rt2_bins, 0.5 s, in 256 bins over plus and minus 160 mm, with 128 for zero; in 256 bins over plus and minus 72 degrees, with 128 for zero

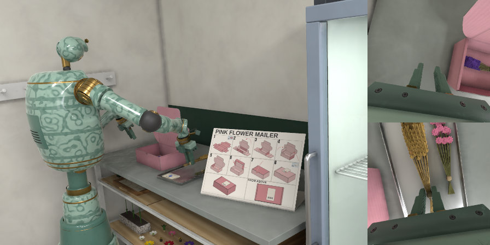R 468 -365 60, 26 3 -97, 8 -100 -1, 15. L 441 152 130, 42 -2 -91, -4 -100 0, 26. Base. Camera -663 -1778 635, 60 77 -20, 77 -63 -9

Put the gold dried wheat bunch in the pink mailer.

0 34 137 180 127 128 143 228 128 128 128 128 128 128 194 128 128 128
